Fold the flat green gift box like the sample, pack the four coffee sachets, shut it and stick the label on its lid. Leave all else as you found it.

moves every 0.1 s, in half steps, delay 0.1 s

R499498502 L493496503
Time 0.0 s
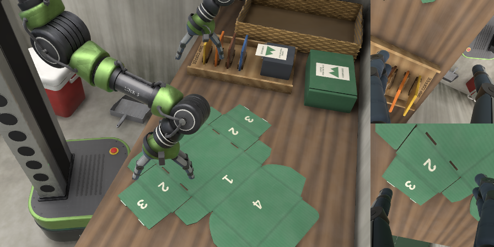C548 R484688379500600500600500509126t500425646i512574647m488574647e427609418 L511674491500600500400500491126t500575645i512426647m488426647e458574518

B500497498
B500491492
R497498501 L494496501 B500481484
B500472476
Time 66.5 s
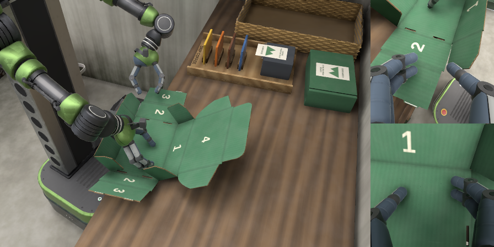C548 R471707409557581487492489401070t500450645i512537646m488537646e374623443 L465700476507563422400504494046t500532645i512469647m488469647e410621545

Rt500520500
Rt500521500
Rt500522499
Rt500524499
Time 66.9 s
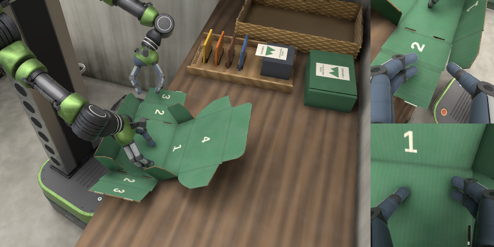C548 R471707410557581487492489401067t500453646i512537646m488537646e373623443 L465700476507562422400504494046t500532645i512469647m488469647e410621545

Rt500522498
Rt500515499
Rt500507500
Rt500499502
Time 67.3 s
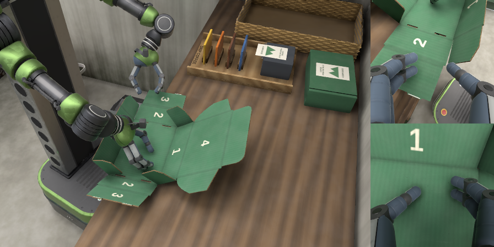C548 R470708409557581484492487401042t500478643i512537646m488537646e373623443 L465700476507563422400504494046t500532645i512469647m488469647e410621545

Rt500493503
Rt500488504
Rt500484505
Rt500480505
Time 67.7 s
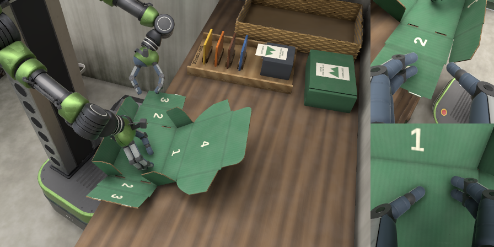C548 R471708408556581483492485402040t500480642i512537646m488537646e373623443 L465700476507563422400504494046t500532645i512469647m488469647e410621545

Rt500477505
Rt500474504
Rt500472503
Rt500470503
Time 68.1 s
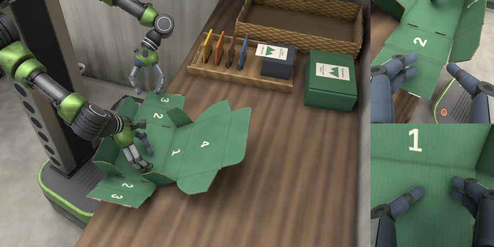C548 R470707407557581482492484402044t500476643i512537646m488537646e373623443 L465700475507563422400504494046t500532645i512469647m488469647e410621545

Rt500468502
Rt500466502
Rt500464501
Rt500463501
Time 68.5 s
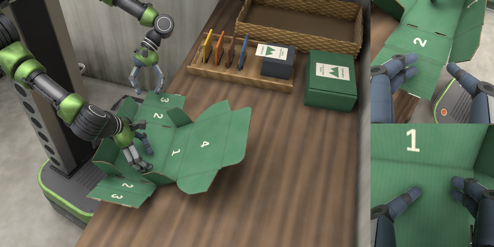C548 R470707407557580482492484402047t500473644i512537646m488537646e373623443 L465700475507563422400504494046t500532645i512469647m488469647e410621545

Rt500464500
Rt500469499
Rt500475499
Rt500481499
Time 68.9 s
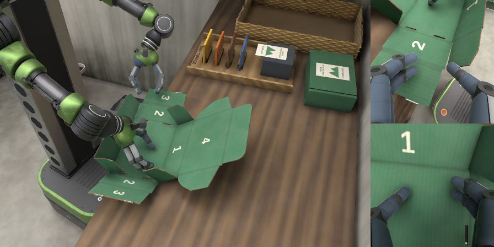C548 R471706407557580484492486401070t500450645i512537646m488537646e373623443 L465700476507563422400504494046t500532645i512469647m488469647e410621545

Rt500487500
Rt500494501
Rt500499502
Rt500504502
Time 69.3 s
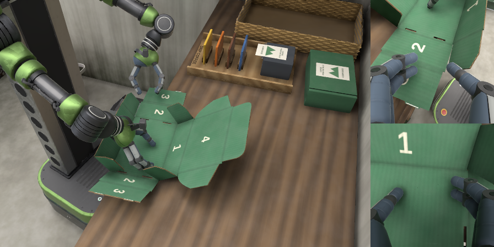C548 R471707408557581486492489401076t500444645i512537646m488537646e374623443 L465700476507563422400504494046t500532645i512469647m488469647e410621545

Rt500507502
Rt500509502
Rt500512502
Rt500514502
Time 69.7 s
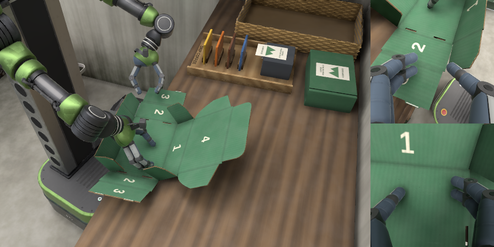C548 R471707409557581486492489401073t500447645i512537646m488537646e374623443 L465700476507563422400504494046t500532645i512469647m488469647e410621545

Rt500516501
Rt500518501
Rt500520500
Rt500521500
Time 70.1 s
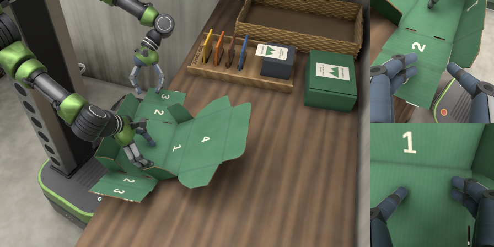C548 R471707409557581487492489401070t500450646i512537646m488537646e374623443 L465700476507562422400504494046t500532645i512469647m488469647e410621545

Rt500523499
Rt500524499
Rt500523499
Rt500516499
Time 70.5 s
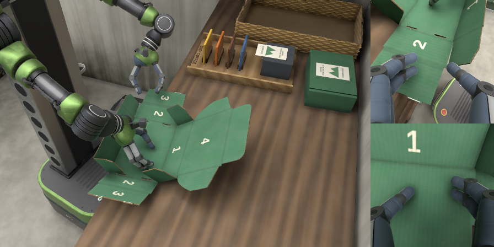C548 R471707409557581486492488401054t500466645i512537646m488537646e373623443 L465700476507562422400504494046t500532645i512469647m488469647e410621545

Rt500508500
Rt500501501
Rt500494503
Rt500488504
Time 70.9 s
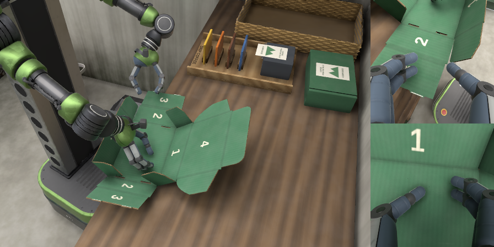C548 R471708408556581483492485401039t500481642i512537646m488537646e373623443 L465700476507563422400504494046t500532645i512469647m488469647e410621545

Rt500484505
Rt500481505
Rt500477504
Rt500474504
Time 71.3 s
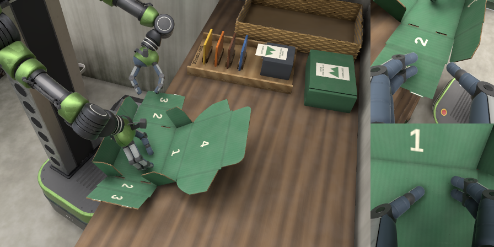C548 R470707408557581482492484402042t500478643i512537646m488537646e373623443 L465700476507563422400504494046t500532645i512469647m488469647e410621545

Rt500472504
Rt500470503
Rt500468503
Rt500465502
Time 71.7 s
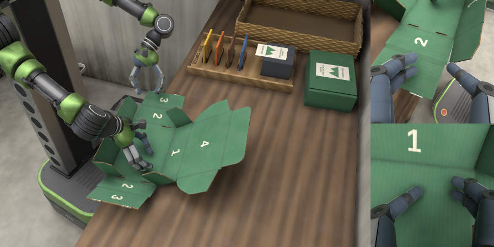C548 R470707407557581482492484402045t500475643i512537646m488537646e373623443 L465700475507563422400504494046t500532645i512469647m488469647e410621545

Rt500463501
Rt500462501
Rt500466499
Rt500472499
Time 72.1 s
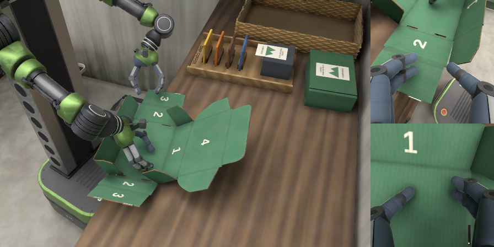C548 R471706407557580483492485401060t500460645i512537646m488537646e373623443 L465700476507563422400504494046t500532645i512469647m488469647e410621545

R492530509
R492510509t500483499
R492486509t500490500
R494480508t500497501
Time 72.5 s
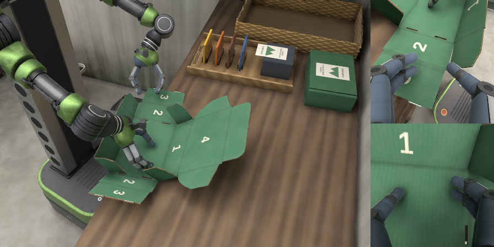C548 R470706408556581484492487401078t500442645i512537646m488537646e372623444 L466701475507563422400504494046t500532645i512469647m488469647e410621545

Rt500504501
Rt500517501
Rt500519500
Rt500516500
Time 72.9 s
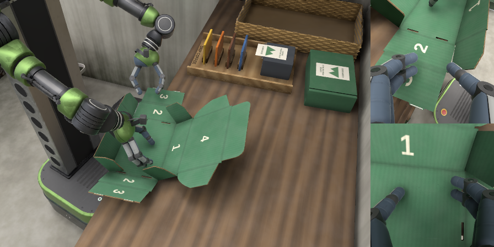C548 R470704409555582482492484402070t500450646i512537646m488537646e371623445 L466700475507563422400504494046t500532645i512469647m488469647e410621546

hold
hold
hold
R496512509503496499500 L480510508498494499500
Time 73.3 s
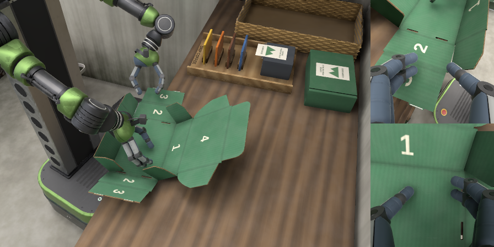C548 R470704408555582482492483402058t500462646i512537646m488537646e371623445 L466700475507563422400504494046t500532645i512469647m488469647e410621545

R495524518504494498500 L464520514497490498500
R495532518504494498500 L454526515497488498500
R495532511 L458524508497490498500
L470518487
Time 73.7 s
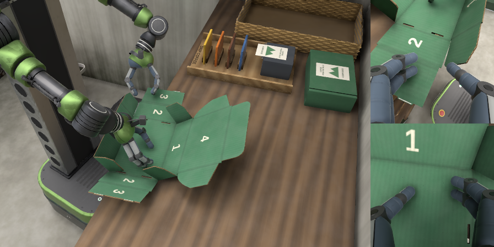C548 R470707411557581486495486401055t500465645i512537646m488537646e372623444 L460704477512561422401505489046t500532645i512469647m488469647e405619547

L482512469
R494524501t500495501 L503504456
Rt500494501 L522494452
Rt500493501 L542484451
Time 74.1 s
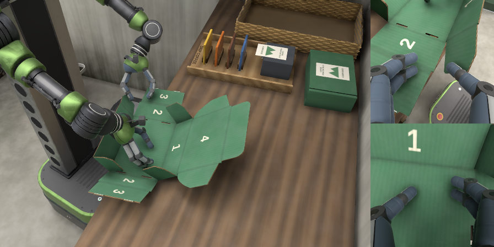C548 R470707411558581487495487401054t500466644i512537646m488537646e372623444 L458705473513561422401505487045t500531645i512469647m488469647e406619550

Rt500492502 L556476449
Rt500491502 L558474433
L547478413
Rt500490502 L520490400
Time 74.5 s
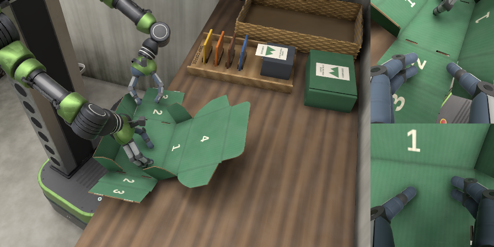C548 R470707411558581487495488401055t500465644i512537646m488537646e372623444 L468701461513561422401505488046t500532645i512469647m488469647e416622547

L495502397
Rt500489502 L473512414
Rt500489503 L463520434
Rt500488503 L455526455
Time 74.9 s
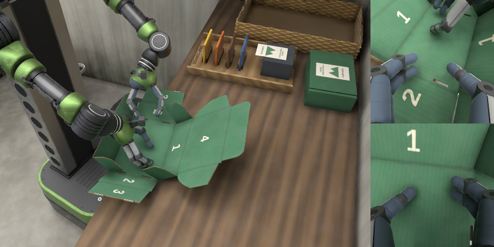C548 R470707411558581487495488401055t500465644i512537646m488537646e372623444 L466702447513561422401505487046t500532645i512469647m488469647e423623544

L457526474500500500500
Rt500487502 L484504499
L519476522
L535460548
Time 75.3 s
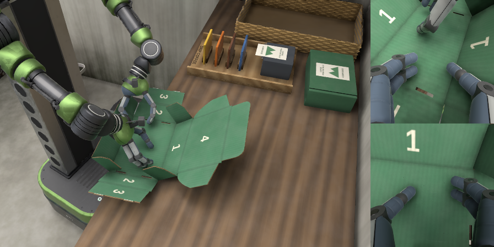C548 R470707410558581487495488401056t500464646i512537646m488537646e372623444 L461704444513561422401505487046t500532645i512469647m488469647e424623544

Rt500486501 L539458567501500503500
L529466589501500506500
Rt500485501 L521474601503500509500
L511484577
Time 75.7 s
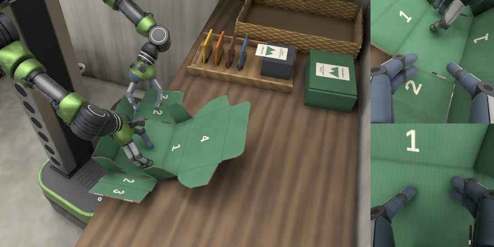C548 R470707410558581487495488401056t500464646i512537646m488537646e372623444 L466698455512561422401503488046t500532645i512469647m488469647e419622547

Rt500485501 L505492542
hold
Rt500484501
hold
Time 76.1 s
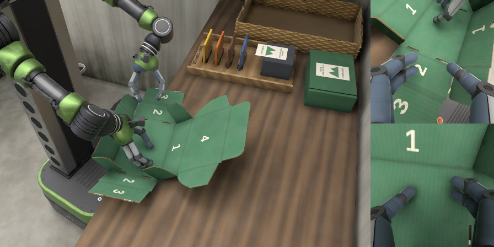C548 R470707410558581487495488401057t500463646i512537646m488537646e372623444 L467696463510563423401501488046t500532645i512469647m488469647e414621548

hold
Rt500484501
L502500501
Rt500483500
L503500502
hold
Rt500483501 L502500501
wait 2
Rt500483501 L496504538498500499500
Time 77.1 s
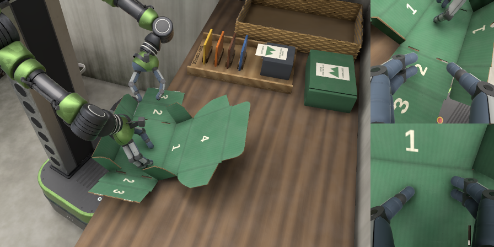C548 R470707410558581487495488401058t500462645i512537646m488537646e372623444 L467696463510563423401501488046t500532645i512469647m488469647e414621548

L488508574497502498500
L479516592496502495500
L471522586497500491500
L457530563497498483500
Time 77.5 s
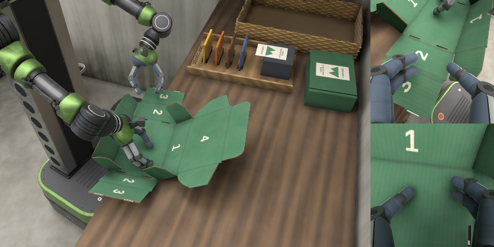C548 R470707410558581487495488401058t500462645i512537646m488537646e372623444 L465697474511561421401503488046t500532645i512469647m488469647e408620547

Rt500482501 L449534540496496478500
L444536515495498475500
L449530497496498478500
L464520471497500483500
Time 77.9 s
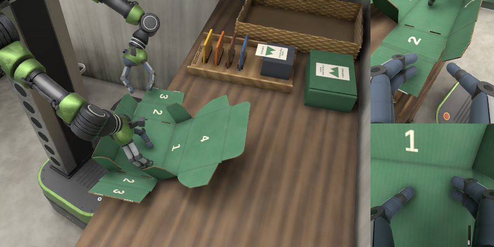C548 R470707410558580487495488401058t500462645i512537646m488537646e372623443 L457703480519557420402515487046t500532645i512469647m488469647e399618548

L484510453498500492500
L498506446499500502500
L505504453502500508500
L506504470
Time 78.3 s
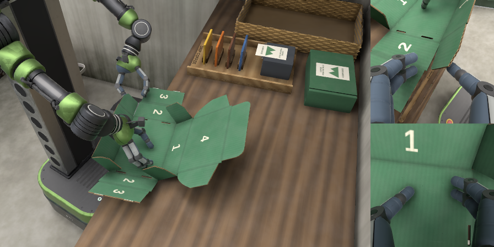C548 R470707410558580487495488401058t500462645i512537646m488537646e372623444 L453705472521555420403518486046t500532645i512469647m488469647e402617555

Rt500482501
hold
hold
hold
L523496498500500507500
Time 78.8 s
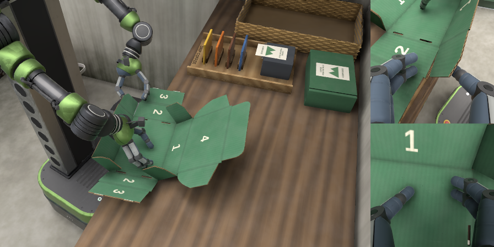C548 R470707410558580487495488401058t500462646i512537646m488537646e372623443 L454705470520556420402516487046t500532645i512469647m488469647e404618556

L542490495503500514500
L558486486503500517500
L559484477504500515500
L557480462502500511500
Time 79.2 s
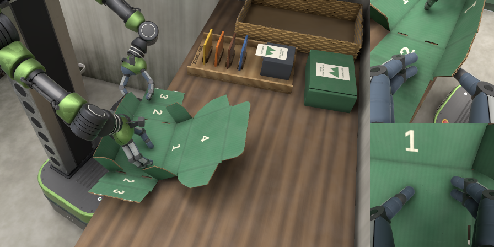C548 R470707410558580487495488401058t500462646i512537646m488537646e372623443 L459704470517558420401511487046t500532645i512469647m488469647e406619552

L554478445502500508500
L542482427
L527490414501500503500
L503500413t500499500
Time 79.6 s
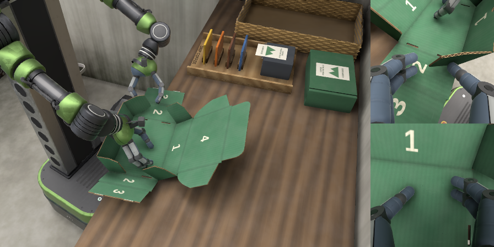C548 R470707410558580487495488401058t500462646i512537646m488537646e372623444 L468700460514560421401505487047t500533645i512469647m488469647e418622546

L484508417
L471514432
L464520449
L460526466
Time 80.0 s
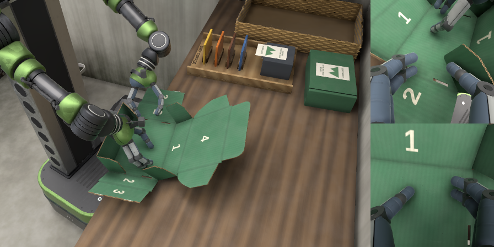C548 R470707410558581487495488401058t500462646i512537646m488537646e372623444 L466701447514560421401505487045t500531645i512469647m488469647e423623545

L463524480
L489502502
L519474525
Rt500481500 L536460551
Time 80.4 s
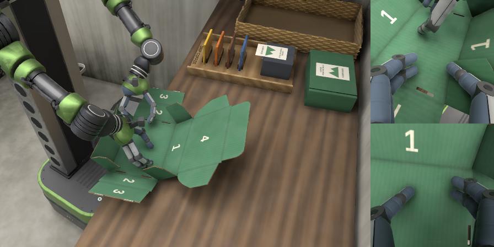C548 R470707410558581487495488401058t500462646i512537646m488537646e372623444 L461704443513560421401505487045t500531645i512469647m488469647e423623545

L538460569501500503500
L528468591502500508500t500501501
L520474603502500511500
L509484579t500501500
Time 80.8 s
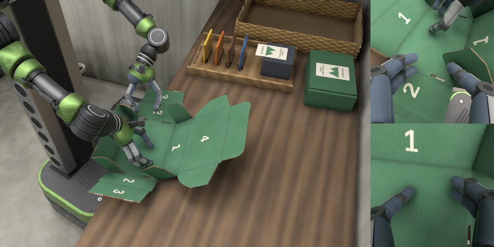C548 R470707410558581487495488401058t500462646i512537646m488537646e372623444 L466698453512561421401503487046t500532646i512469647m488469647e418622547

L505492542
hold
hold
hold
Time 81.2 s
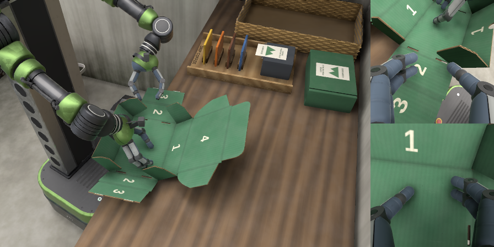C548 R470707410558580487495488401058t500462646i512537646m488537646e372623444 L467696463510561422401500487047t500533646i512469647m488469647e413621548

Lt500499500
Lt500501500i500498500m500499500
L499502504501496488500t500508500i500491500m500491500
R494524506494502506500 L495504511502492472500t500501500i500499500m500499500
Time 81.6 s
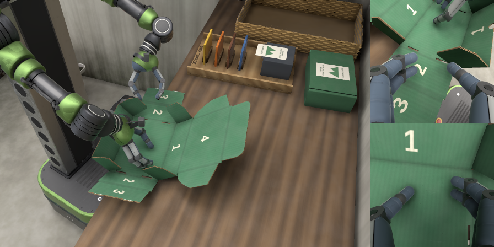C548 R470707410558581487495488401058t500462645i512537646m488537646e372623444 L467696463511561422401501487050t500534646i512467647m488467647e413621548

R492524502494506506500 L492504516504488459500t500508500i500492500m500492500
R489524498495512504500 L491502520504486452500t500502500i500499500m500499500
R486526495495514504500t500484501 L492500523503486449500t500510500i500490500m500490500
R486526493495514504500 L493500524504486447500t500504500i500498500m500498500
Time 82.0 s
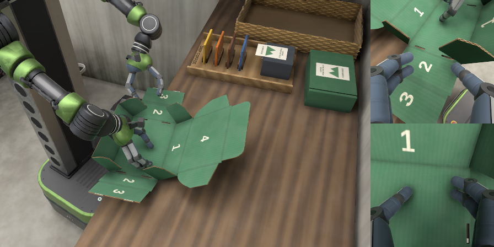C548 R469707409557581485491488401062t500458645i512537646m488537646e372623444 L466696466529558424405523481060t500539646i512462647m488463647e406619554

R486526493494512506500t500488501 L494500527504486447500t500508500i500491500m500491500
R487526494494510506500t500491500 L497500529503486449500t500503500i500498500m500498500
Rt500494500 L498498532501488448500t500509500i500490500m500490500
R490526500491504506500t500498501 L499498533501488448500t500515500i500484500m500484500
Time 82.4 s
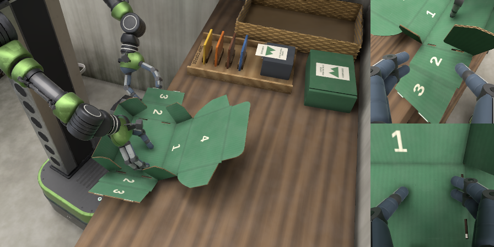C548 R468707407556580482483489402069t500451646i512537646m488537646e371623445 L465696471554546429420554474075t500547646i512455647m488455647e402614569

Rt500501501 L501498527501492460500t500520500i500479500m500479500
Rt500503501 L502498516t500517500i500479499m500479499
Rt500505501 L504498505500498490500t500513499
R493526500t500507501
